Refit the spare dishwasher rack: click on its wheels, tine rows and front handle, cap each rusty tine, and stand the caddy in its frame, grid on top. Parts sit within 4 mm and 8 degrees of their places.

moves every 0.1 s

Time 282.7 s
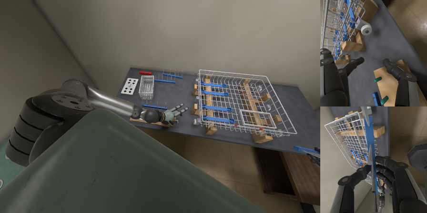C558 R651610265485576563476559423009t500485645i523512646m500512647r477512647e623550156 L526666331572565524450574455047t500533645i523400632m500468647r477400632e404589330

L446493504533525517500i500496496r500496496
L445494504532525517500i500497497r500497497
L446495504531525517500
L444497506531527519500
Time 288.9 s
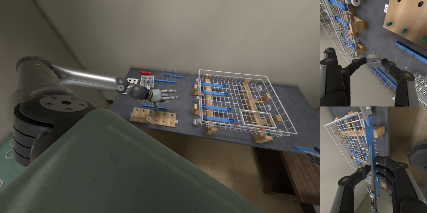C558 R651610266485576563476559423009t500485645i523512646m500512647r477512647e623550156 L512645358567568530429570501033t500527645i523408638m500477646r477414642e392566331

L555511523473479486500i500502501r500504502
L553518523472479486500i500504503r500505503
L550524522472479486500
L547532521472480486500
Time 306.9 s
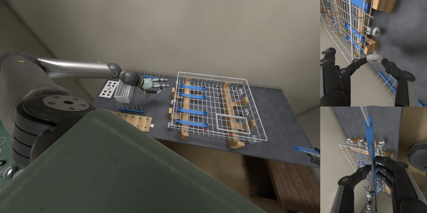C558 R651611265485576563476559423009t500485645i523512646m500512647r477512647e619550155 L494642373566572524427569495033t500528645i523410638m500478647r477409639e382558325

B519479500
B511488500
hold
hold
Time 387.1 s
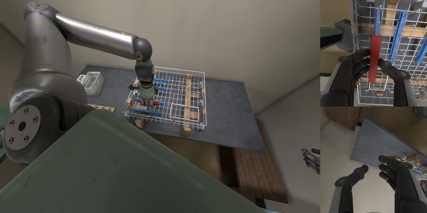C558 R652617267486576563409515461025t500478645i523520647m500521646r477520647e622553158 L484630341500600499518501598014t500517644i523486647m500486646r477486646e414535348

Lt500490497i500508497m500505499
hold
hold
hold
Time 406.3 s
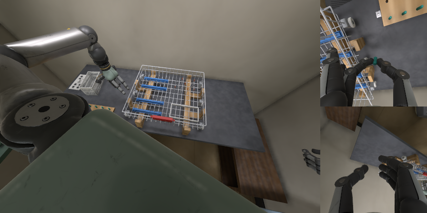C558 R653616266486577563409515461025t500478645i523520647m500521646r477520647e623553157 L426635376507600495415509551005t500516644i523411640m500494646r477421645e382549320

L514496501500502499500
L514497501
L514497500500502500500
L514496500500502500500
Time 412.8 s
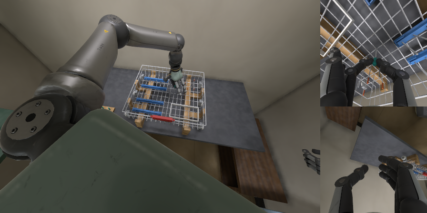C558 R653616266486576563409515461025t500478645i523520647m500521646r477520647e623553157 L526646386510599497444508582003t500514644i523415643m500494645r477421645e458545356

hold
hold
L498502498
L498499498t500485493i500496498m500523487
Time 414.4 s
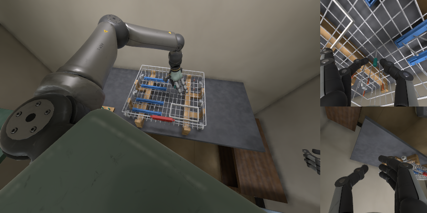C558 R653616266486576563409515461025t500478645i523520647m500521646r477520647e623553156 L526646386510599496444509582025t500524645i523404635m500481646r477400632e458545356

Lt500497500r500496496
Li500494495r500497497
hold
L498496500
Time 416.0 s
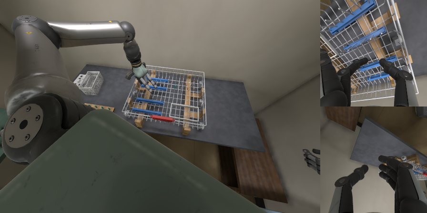C558 R653616266486576563409515461025t500478645i523520647m500521646r477520647e623553157 L467632379510599497425510566027t500523645i523397629m500479646r477400632e404541342

L434498492499492501500
L436499492499492501500
L440499493499492501500
L459499495499495501500
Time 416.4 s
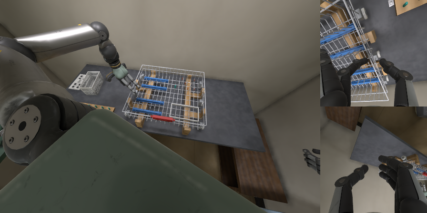C558 R653616266486576563409515461025t500478645i523520647m500521646r477520647e624553157 L440632376510599497418510556027t500523645i523397629m500479646r477400632e387548326

L479500497500498501500
L488500499500498501500
L490500498
L489500498500499500500
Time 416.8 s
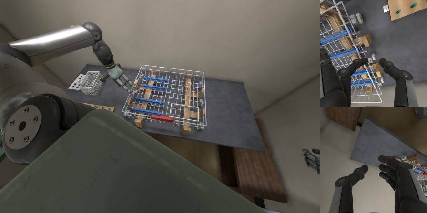C558 R653616266486577563409515461025t500478645i523520647m500521646r477520647e623553157 L434632375510599496417510554027t500523645i523397629m500479646r477400632e383549322

L488500497500499500500
L487500497500498500500
Re501500500 L487499498500498500500e496497495
Re501500500 L488499499e497495496
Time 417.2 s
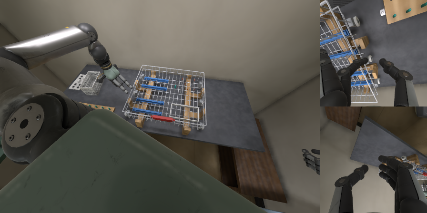C558 R653617266486576563409516461025t500478645i523520647m500521646r477520647e624554157 L429633375510599497415510552027t500523645i523397629m500479646r477400632e381551319

L488500498500499501500e496498496
Re501501500 L485501497500498501500e495499493
L466503496500495500500e488499483
Re501497500 L446507493499493500500e484495474
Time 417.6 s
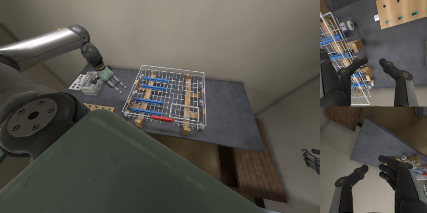C558 R653617266486576563409515461025t500478645i523520647m500521646r477520647e623554157 L417634373509600497413510548027t500523645i523397629m500479646r477400632e377549314

Re501496500 L437510492500492500500e486489474
L436513492500492500500e490483478
L438517493500492500500e494484485
L440521493499492501500
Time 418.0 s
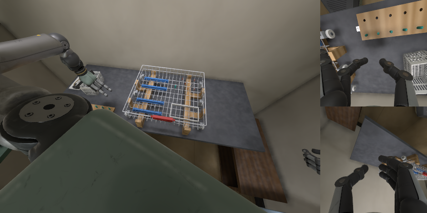C558 R653616266486577563409515461025t500478645i523520647m500521646r477520647e624553157 L389640370510599497407510537027t500523645i523397629m500479646r477400632e373543305

L441524493499492501500
L443527493500492501500
L443530492500491501500
L445531492500492501500
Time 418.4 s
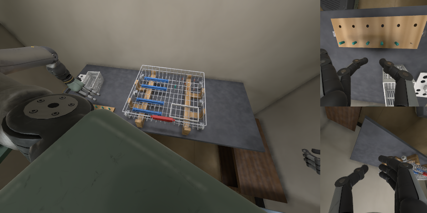C558 R653616266486577563409515461025t500478645i523520647m500521646r477520647e624553157 L364653367509600497403510524027t500523645i523397629m500479646r477400632e374544306

L452529493500493501500
L461526495500494501500
L475519496
L486514497
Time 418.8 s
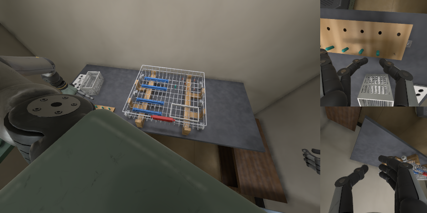C558 R653616266486577563409515461025t500478645i523520647m500521646r477520647e624553157 L349663365509600497402509518027t500523645i523397629m500479646r477400632e377549312

L495507498
hold
hold
hold
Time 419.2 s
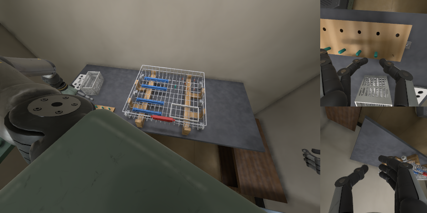C558 R653616266486577563409515461025t500478645i523520647m500521646r477520647e624553157 L348665365508600497402509518027t500523645i523397629m500479646r477400632e377550314

hold
L501499499
L502499499
L502499498
hold
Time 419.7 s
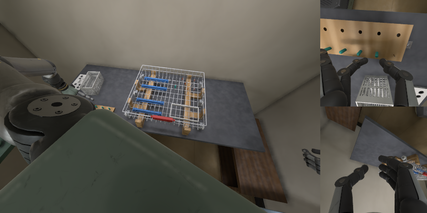C558 R653616266486577563409515461025t500478645i523520647m500521646r477520647e624553157 L349665365508600497402509518027t500523645i523397629m500479646r477400632e377549313

hold
L499509499r500497497
L498518498501499499500
L499518498t500494498i500501501m500509497r500498498
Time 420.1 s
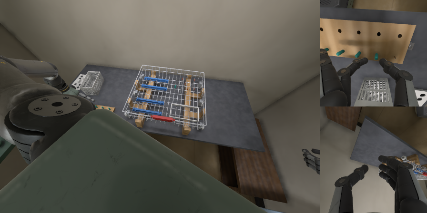C558 R653616266486577563409515461025t500478645i523520647m500521646r477520647e624553157 L349669365509600498402509517027t500523645i523397629m500479646r477401632e378551315

L499514498t500499500i500500499m500501500r500497497
L499507498t500497499m500503499
L500501498t500490497i500502502m500514496r500499499
Lt500499500i500498498m500501500r500496496
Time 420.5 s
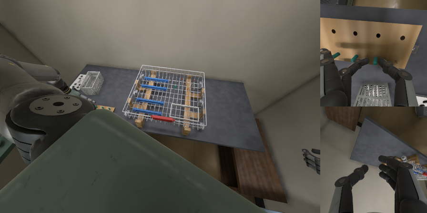C558 R653616266486577563409515461025t500478645i523520647m500521646r477520647e624553157 L348673364509600498402509517018t500519644i523401632m500484645r477402633e379553316

Lt500492497i500499499m500512496r500498498
Lt500505502i500496496m500492503r500496496
Lt500504502
Lt500506503i500496496m500490504r500496496
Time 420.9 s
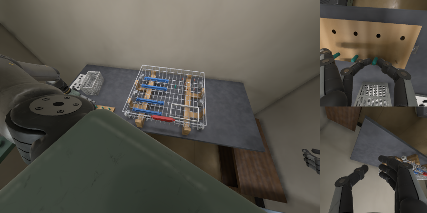C558 R653616266486577563409515461025t500478645i523520647m500521646r477520647e624553157 L349672364509600498402509517015t500518644i523401633m500486645r477403634e379552316

Lt500503501i500497498
L500498499m500498500
Lt500497500i500496497m500503500r500495495
Lt500495500m500506500
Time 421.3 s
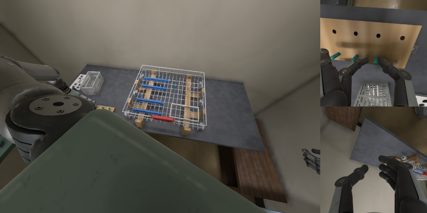C558 R653616266486577563409515461025t500478645i523520647m500521646r477520647e624553157 L348672364509600498402509517022t500521645i523399631m500481647r477403634e379552316

L500499500t500495500m500505500
Lt500495500m500506500
L500499499t500495500m500506500
Lt500497500m500506500
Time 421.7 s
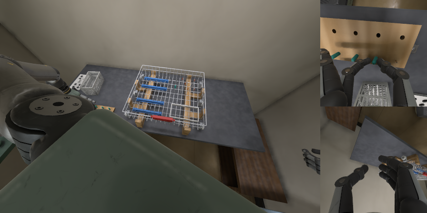C558 R653616266486577563409515461025t500478645i523520647m500521646r477520647e624553157 L348672365509600498402509517011t500516645i523399631m500488647r477402634e379552316

Lt500501500m500506500
Lt500499499m500502499
Lt500495498i500499499m500506497r500496496
Lt500490496i500502501m500509495r500498499
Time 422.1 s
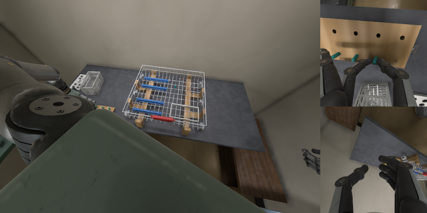C558 R653616266486577563409515461025t500478645i523520647m500521646r477520647e624553157 L348672365509600498402509517007t500516645i523399631m500491647r477402634e379552316

Lt500489496i500505504m500512494r500502502
Li500507506m500511495r500505504
Li500506504r500507505
Li500504503r500506505
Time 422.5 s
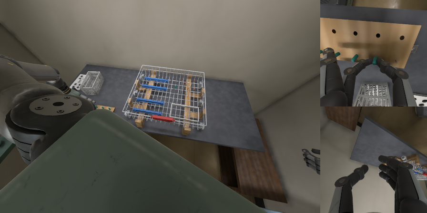C558 R653616266486577563409515461025t500478645i523520647m500521646r477520647e624553157 L348672365509600498402509517005t500514645i523407638m500492646r477406636e379552316

Li500503502
L500498499i500505503r500504503
L500496499i500503502r500502501
L500492499i500503502
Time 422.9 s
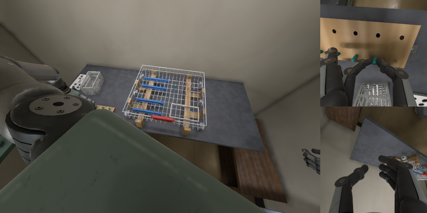C558 R653616266486577563409515461025t500478645i523520647m500521646r477520647e624553157 L348672365509600498402509517005t500514645i523412641m500492646r477412641e379552316

L500486499t500493498i500503502m500508497
L503481500t500495499i500501500m500504499r500497498
L511478501501501500500t500496499i500497498r500494496
L522475504502503501500r500492495e490489482
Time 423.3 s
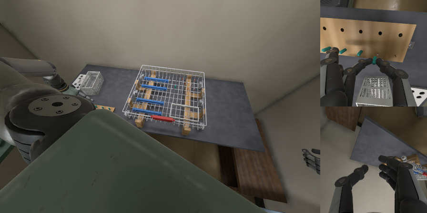C558 R653616266486577563409515461025t500478645i523520647m500521646r477520647e624553157 L351664365509600499402509518006t500514645i523414641m500491647r477414642e376548312

L534471508504506501500i500498499
L545468512506508500500i500498499m500506497r500494496
L550466513506509501500i500498498
L553466514506509501500i500497498
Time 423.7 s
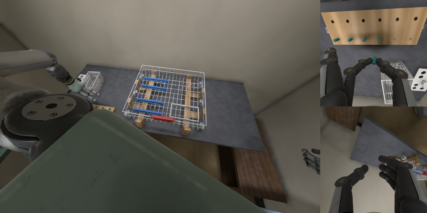C558 R653616266486577563409515461025t500478645i523520647m500521646r477520647e624553157 L369651371507600505404505529006t500514645i523409639m500491646r477407637e372543302

L553468513506509501500i500497497m500505498
L554470513506509501500m500506498
L555473512505509501500
L557476511504509501500
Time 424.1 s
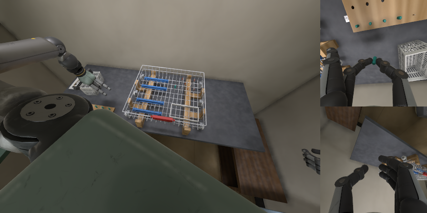C558 R653616266486577563409515461025t500478645i523520647m500521646r477520647e624553157 L393638377506599513409500542006t500514645i523410640m500491646r477406637e371541301

L558479511504509501500e506508516
L559482510503509502500e509511523
L560485509503509502500e515512530
L561488509502509502500
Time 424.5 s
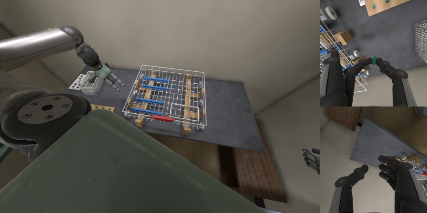C558 R653616266486577563409515461025t500478645i523520647m500521646r477520647e624553157 L419630382506598518416495554006t500514645i523411640m500491647r477406637e375545310

L561492507501509502500
L561494506501509501500
L562496505500509501500
L560498503499508502500
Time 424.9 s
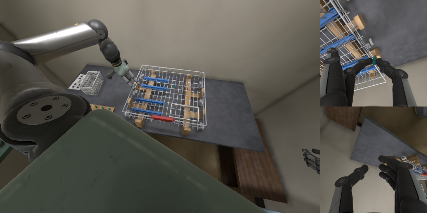C558 R653616266486577563409515461025t500478645i523520647m500521646r477520647e624553157 L446627385506598518425492565006t500514645i523411640m500491647r477406637e387550327

L556499502499508502500e538503538
L551499501499508501500e537493533
L552499501498508501500e541488532
Re501500501 L556501499497508502500e549484531
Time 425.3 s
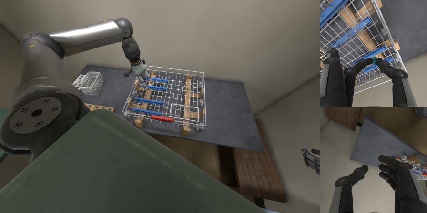C558 R653617266486577563409515461025t500478645i523520647m500521646r477520647e623553157 L471628386505599515433492574006t500514645i523411640m500491647r477406637e404550342

L561501498497508501500e557477529
L562501498496509501500e561474525
L563502497495510501500e566472520
L561503496495509501500e567473513
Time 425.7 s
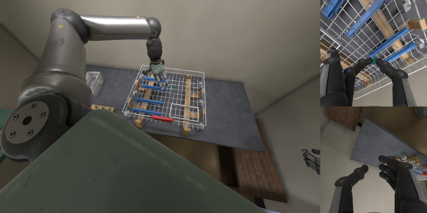C558 R653617266486577563409515461025t500478645i523520647m500521646r477520647e623553157 L498629386504600508444496583006t500514645i523411640m500491647r477406637e430538353

L561502496495509500500e567482508
L561503495494509500500
L562505494493509499500m500505498
L560507494493509499500
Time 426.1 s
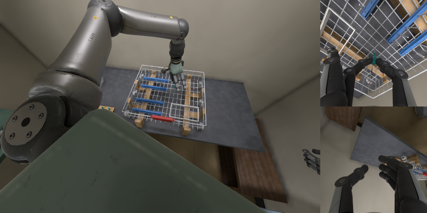C558 R653616266486577563409515461025t500478645i523520647m500521646r477520647e623553157 L526631384504600498456504590006t500514645i523411640m500491647r477406637e459535355

L555508495494509499500
L547509495495508499500
L535508496497505499500
L521508498
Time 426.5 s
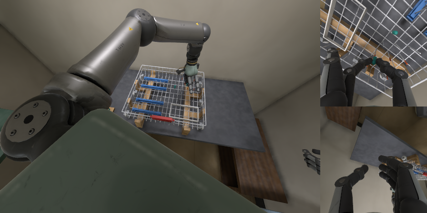C558 R652616266486577563409515461025t500478645i523520647m500521646r477520647e622553156 L547635382504599489466511593006t500514645i523411640m500491647r477406637e484540349

L509505500
L501502500
hold
hold
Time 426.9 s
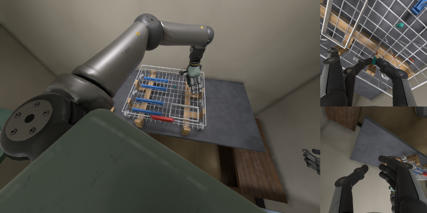C558 R652616266486577563409515461025t500478645i523520647m500521646r477520647e623553156 L550636382504599490466511594006t500514645i523411640m500491647r477406637e488542348

hold
hold
hold
hold
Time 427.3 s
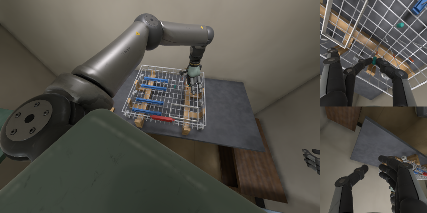C558 R652616266486576563409515461025t500478645i523520647m500521646r477520647e622553156 L550636382504599490466511594006t500514645i523411640m500491647r477406637e488542348

L496499500
L495499500
hold
hold
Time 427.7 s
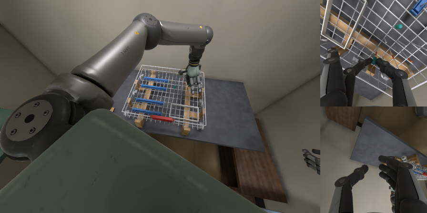C558 R652616266486577563409515461025t500478645i523520647m500521646r477520647e623553156 L549636382504599490466511594006t500514645i523411640m500491647r477406637e487542348

hold
L498502499500500499500
L496505499500500498500
L495506500499500497500
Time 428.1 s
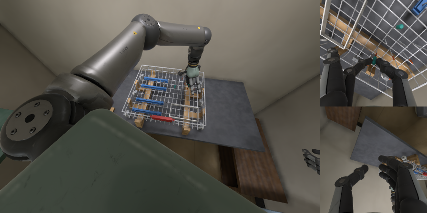C558 R652616266486576563409515461025t500478645i523520647m500521646r477520647e622553157 L549638382506599490467512593006t500514645i523411640m500491647r477406637e485542349

L495505500499500497500
L497503500
L498501499
hold
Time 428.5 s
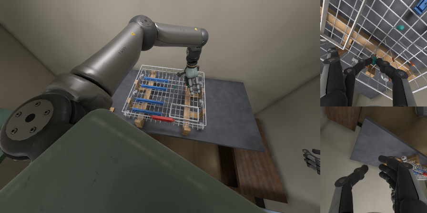C558 R652616266486577563409515461025t500478645i523520647m500521646r477520647e623553156 L548639382508599489467513593006t500514645i523411640m500491647r477406637e484543350

hold
hold
hold
L498500500501500499500
L499501500
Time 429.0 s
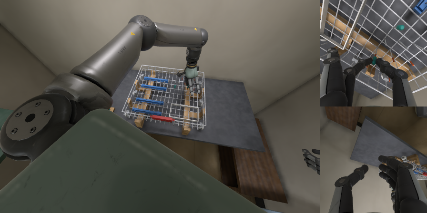C558 R652616266486577563409515461025t500478645i523520647m500521646r477520647e622553156 L548639382508599489467513593006t500514645i523411640m500491647r477406637e483543350

L499502499501500499500
L499504499
L499505499
L499505499
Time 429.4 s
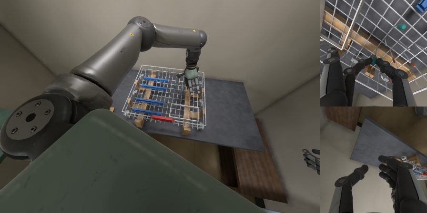C558 R652616266486577563409515461025t500478645i523520647m500521646r477520647e623553156 L549641382509599490467512594006t500514645i523411640m500491647r477406637e482545350

L498504500
L498503500
L498503499
L498504499
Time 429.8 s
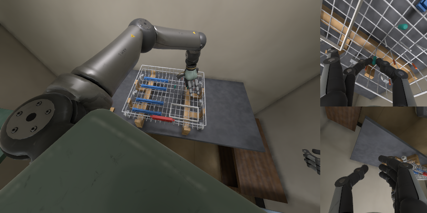C558 R652616266486577563409515461025t500478645i523520647m500521646r477520647e623553156 L548643382509599490467512594006t500514645i523411640m500491647r477406637e483546350

hold
hold
L499499499
hold
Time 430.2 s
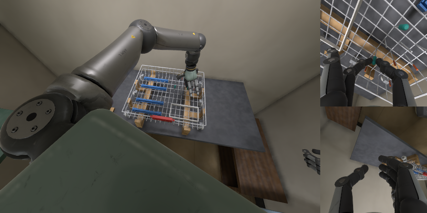C558 R652616266486577563409515461025t500478645i523520647m500521646r477520647e623553156 L548644382509599490467512594006t500514645i523411640m500491647r477406637e483546350

hold
hold
L498502499t500492497m500509497
L498504499t500489495i500497498m500514494r500501501
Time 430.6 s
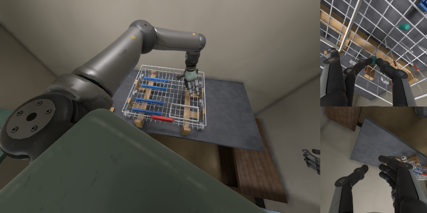C558 R652616266486577563409515461025t500478645i523520647m500521646r477520647e623553156 L548645382509599490467512594005t500513645i523411640m500491646r477406637e483547350

L498505500i500498499r500503502
L498506499t500488495i500499499m500517493
L498507499t500487494m500520490r500503502
L498508499t500485493i500501501m500524488r500503502
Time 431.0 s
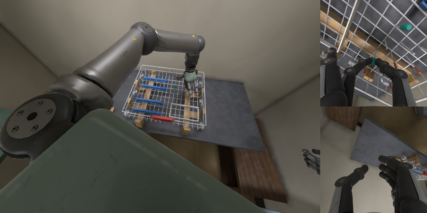C558 R652616266486576563409515461025t500478645i523520647m500521646r477520647e623553157 L549647383509599490467512594004t500512644i523410639m500491647r477410639e483548350

L499505499t500483492i500504502m500527485r500504502
Lt500481490i500505503m500530482
L498500499t500484492i500503502m500527485r500503502
Lt500482491i500504502m500530483r500505503
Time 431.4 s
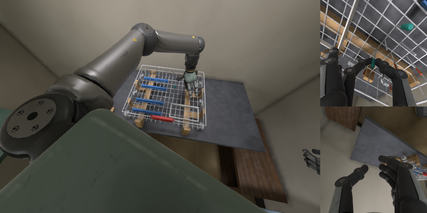C558 R652616266486577563409515461025t500478645i523520647m500521646r477520647e623553157 L549648383509599490467512594003t500511644i523414642m500491647r477413641e484549350

Lt500480490m500533480
L498499499i500502501r500502501
L498498499i500502501r500501500
Li500502501
Lt500486494i500502501m500523488
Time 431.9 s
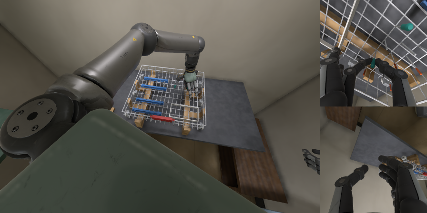C558 R652616266486577563409515461025t500478645i523520647m500521646r477520647e623553156 L548647382509599490467512594003t500512644i523418644m500491647r477418643e483548350

Lt500495498i500499500m500508497
Lt500501500m500500501
L499499500i500499499m500499500
hold
Lt500501500m500500499
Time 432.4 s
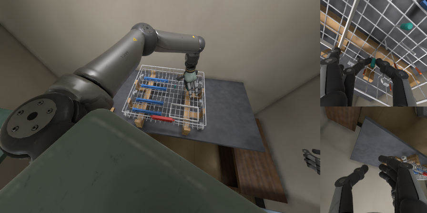C558 R652616266486576563409515461025t500478645i523520647m500521646r477520647e623553156 L549647383509599490467512594007t500513644i523418643m500489647r477417643e484548350

Lt500503500m500498499
L498499499t500508500i500493496m500492499r500493496
Lt500510500i500488492m500490499r500488492
Lt500507501i500487491m500493500r500487491
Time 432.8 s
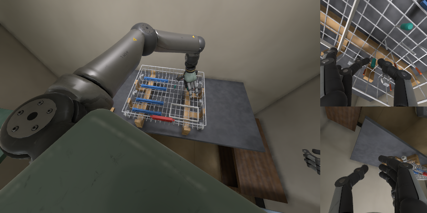C558 R652616266486577563409515461025t500478645i523520647m500521646r477520647e623553156 L549647382509599490467512594021t500520644i523410639m500482646r477410639e484548350

Lt500503500i500488491m500497500r500487491
Li500492494
Lt500499500i500493495r500493495
L498498499i500496497
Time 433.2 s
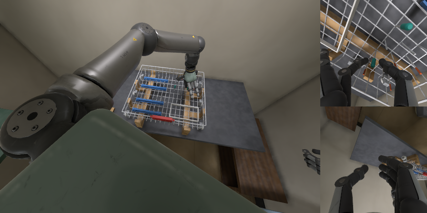C558 R652616266486577563409515461025t500478645i523520647m500521646r477520647e623553156 L549647383509599490467512594024t500522644i523399630m500480646r477399631e484548350

L498497499i500497498
L499497499
hold
hold
L498499500
